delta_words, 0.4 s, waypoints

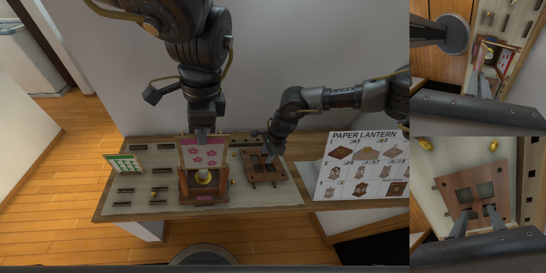R 271 564 392, 0 100 0, -7 0 100, 44. L -8 273 241, 0 100 0, -4 0 100, 4. Base. Head 0 48. Camera 658, 0 74 67, 100 1 0

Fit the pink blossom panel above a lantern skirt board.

R right 0 L down 88 tipaway 0 close 4 B500500500
